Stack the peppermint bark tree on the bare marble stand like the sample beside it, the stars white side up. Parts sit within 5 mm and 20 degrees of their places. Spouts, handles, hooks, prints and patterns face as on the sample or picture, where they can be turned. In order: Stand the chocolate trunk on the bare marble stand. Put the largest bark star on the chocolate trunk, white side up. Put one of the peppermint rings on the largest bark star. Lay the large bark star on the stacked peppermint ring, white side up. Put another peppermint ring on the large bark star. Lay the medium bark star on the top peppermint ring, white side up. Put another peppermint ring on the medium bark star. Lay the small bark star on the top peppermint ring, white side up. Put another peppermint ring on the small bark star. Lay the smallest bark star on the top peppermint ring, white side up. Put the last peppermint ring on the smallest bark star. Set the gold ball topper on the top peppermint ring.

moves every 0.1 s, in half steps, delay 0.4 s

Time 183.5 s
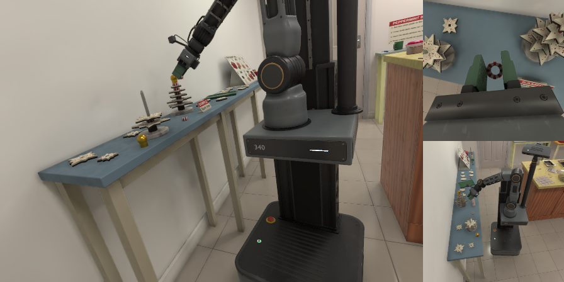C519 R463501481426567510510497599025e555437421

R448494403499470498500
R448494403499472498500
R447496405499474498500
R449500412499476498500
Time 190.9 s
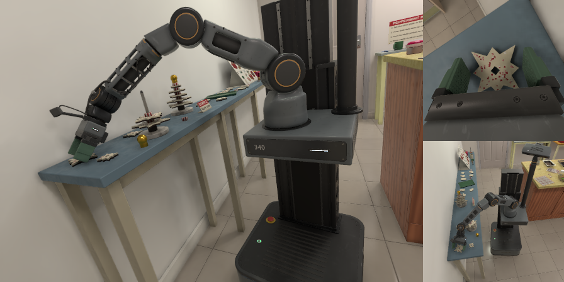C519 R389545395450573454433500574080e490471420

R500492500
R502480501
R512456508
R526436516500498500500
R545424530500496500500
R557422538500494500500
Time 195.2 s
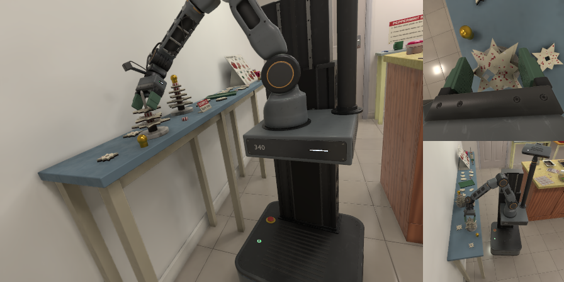C519 R437522430461573444418500557073e525443433

R500500500498500499513
hold
R500500500500500500500
hold
hold
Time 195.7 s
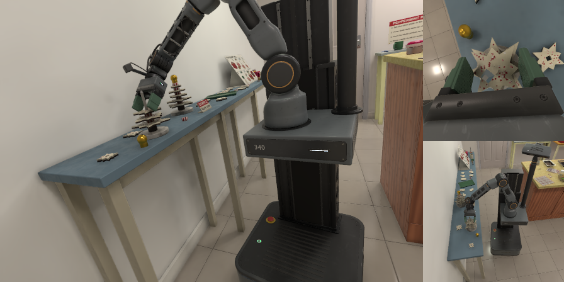C519 R437523430461573444418501557073e525443433

hold
R501496502
R505490506
R515482521501504498500
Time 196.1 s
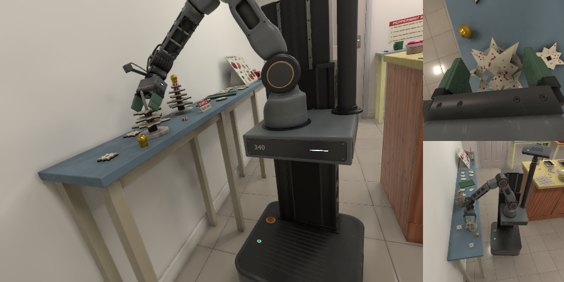C519 R437523430462573443418501557086e525443433

R531478543503508497500
R547486566506516495500
R557504582506524493500
R558520591507530492500
R557528595509532492500
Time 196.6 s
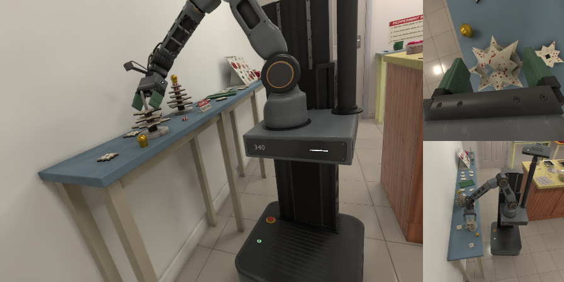C519 R439521432461573444418501558086e526443433

R551532593509530492500
R548534590509526492500
R537532572506518493500
R520524544
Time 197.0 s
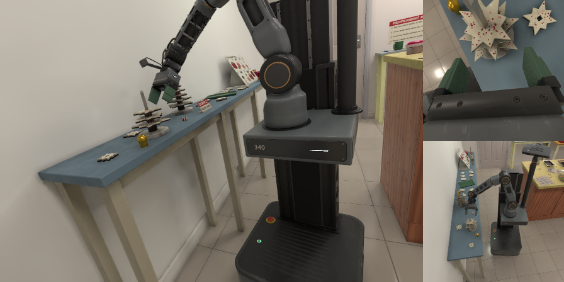C519 R450521448456577453429502570086e534440434

R509514519
R502506507500502500500
hold
hold
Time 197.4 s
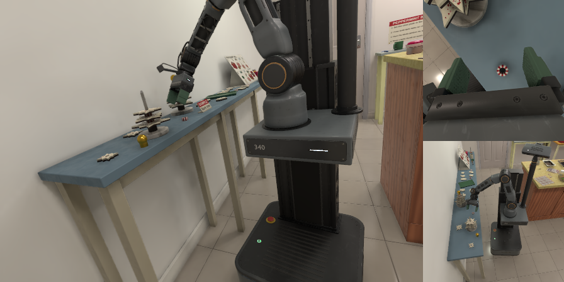C519 R459527464453581465442501581086e537440437

R500512500502500501460
R500526500502500501460
R500534500501500498460
R500536500
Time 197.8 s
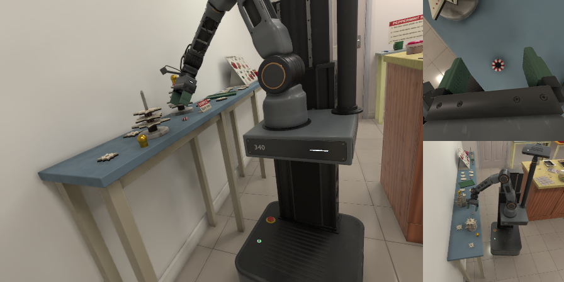C519 R461530468452581467444501583086e536441438

R500536500500500500500
R500536500499500502465
R500534500500500500500
R500530500
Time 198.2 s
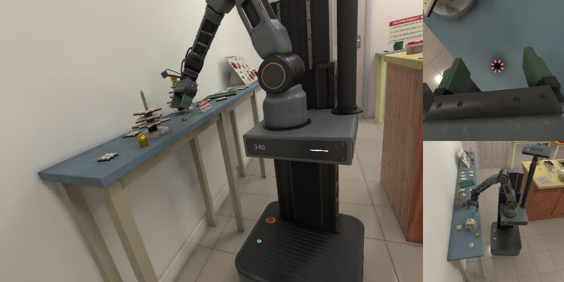C519 R461534468453582467444501583086e534441440

R500522500
R500512500
R500506500
hold
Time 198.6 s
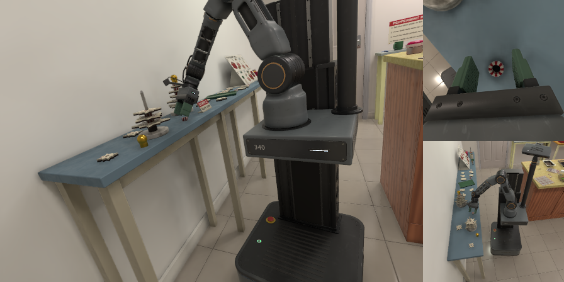C519 R461541468452582467444501583050e531443443

R500500500
hold
R500500500500500500482
R500500500
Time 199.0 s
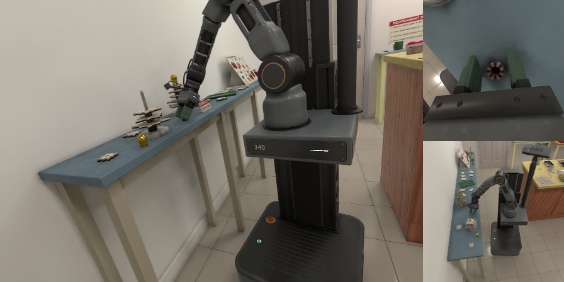C519 R461545468453582467444501583042e529444445

hold
hold
hold
hold
hold
